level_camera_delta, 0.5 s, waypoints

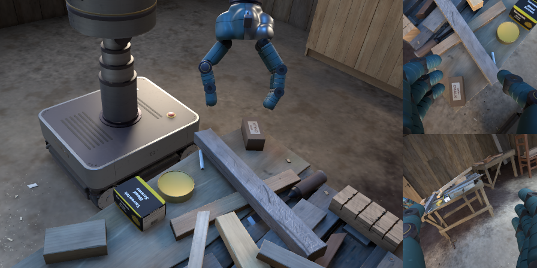R -769 458 1079, 46 7 -88, -82 41 -39, 202, tips 0 -119 232, 37 116 235, 0 116 235, -37 116 235. L 144 521 813, 3 84 -54, -100 7 6, 123, tips 0 77 232, 37 -73 235, 0 -74 235, -37 -75 234. Camera 699, 5 62 78, 100 -8 0

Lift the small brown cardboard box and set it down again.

R500500500500500500500 L554543557501483498499t500500500i500500500m500500500r500500500
